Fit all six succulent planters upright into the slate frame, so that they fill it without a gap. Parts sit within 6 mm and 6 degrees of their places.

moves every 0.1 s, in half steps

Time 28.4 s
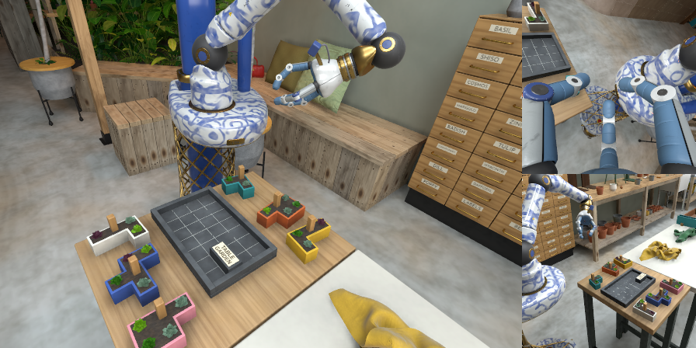C535 R514563427415549518520498598038t500464647i520512646m480511647e518497471

R496524463496552486500
R496524463496554486500
R496526463493554488500
R496526463491552489500
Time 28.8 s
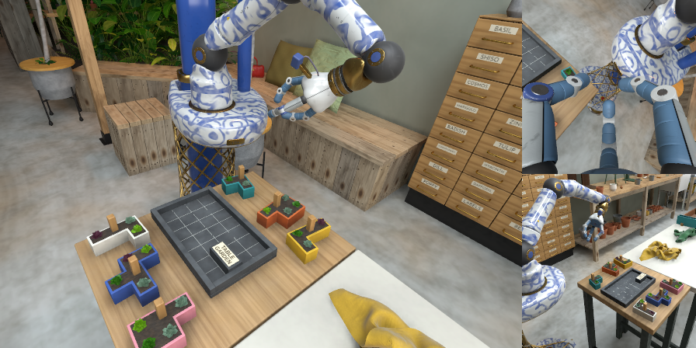C535 R514568420434558547557498582038t500464647i520512646m480511647e517504456

R495526465491552489500e484524452
R497526468489554488500
R497526468488554490500
R495526465488554492500
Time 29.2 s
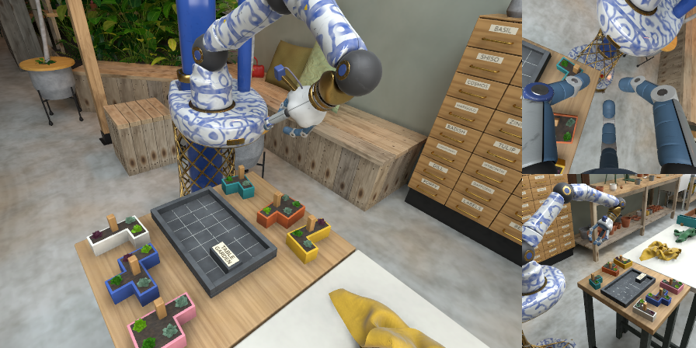C535 R514575413461567564585499553038t500464647i520512646m480511647e513509446

R495528465487554494500
R497528468487554496500
R496528470484552498500
R494530469484552498500e484494491
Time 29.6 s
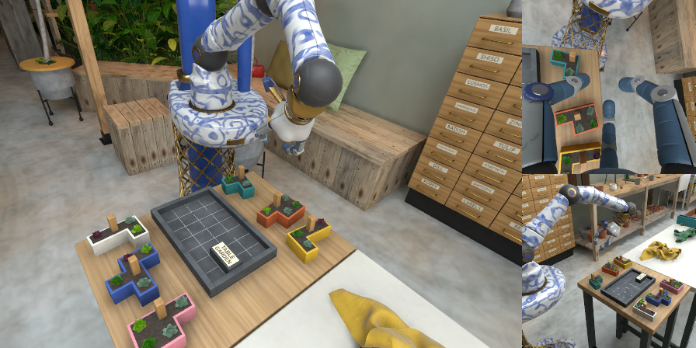C535 R514581406490574566599500514038t500464647i520512646m480511647e507509440

R496530470486554498500e487496494
R497530468485554500500
R496530470485552502500
R498532470486552504500
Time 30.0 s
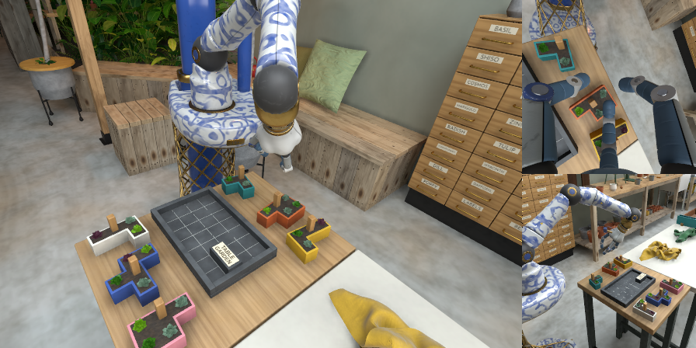C535 R514589398516581556596500474038t500464647i520512646m480511647e504508439

R498534470486554506500
R497534472488550507500
R498530477490544507500e508498508
R499526481492534506500e510500507
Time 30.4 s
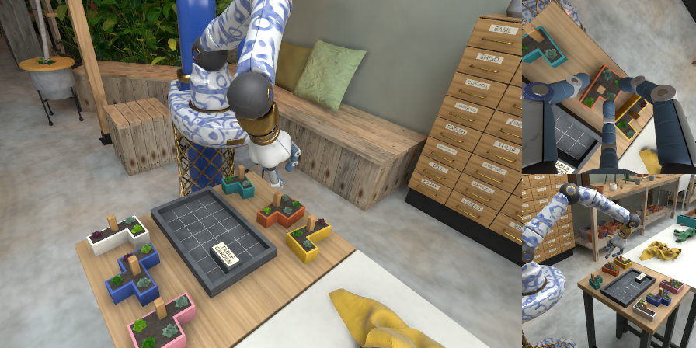C535 R514596392530587540580501440038t500464647i520512646m480511647e504507440

R501520488493522502500e507500504
R500510494496512501500
hold
hold
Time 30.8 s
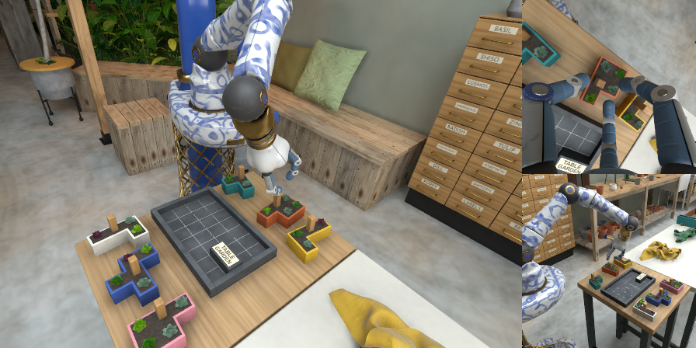C535 R515599390533588534572500431038t500464647i520512646m480511647e505507440

R506522502t500503500i498499500m502499500
R512544503502498501500t500505500i496498500m504498500
R508552502
R502550501t500505500i496498500m504498500
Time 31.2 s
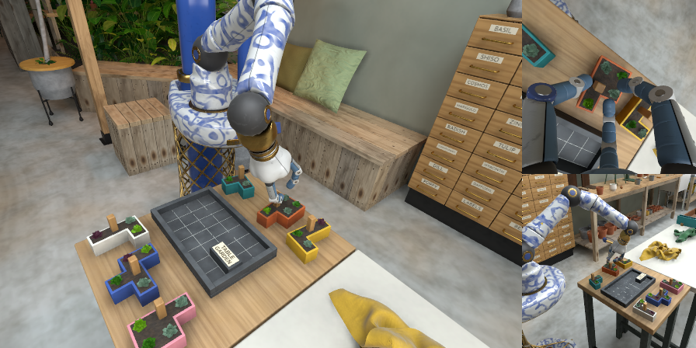C535 R516607390532588535573501432032t500468647i517510647m483510647e506511438

R500538500t500505500i496497500m504498500
R500524500t500505500i496497500m504498500
R500512500t500505500i496497500m504497500
Rt500505500i496498500m504497500
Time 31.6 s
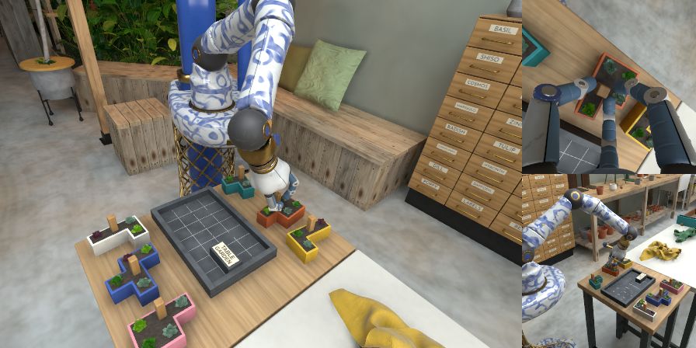C535 R516613390532588535573501432021t500474647i513507647m487508647e507514436

Rt500505500i496498500m504497500
Rt500505500i495498500m505497500
Rt500499500i495497500m505498500
Rt500499500i495497500m503499500
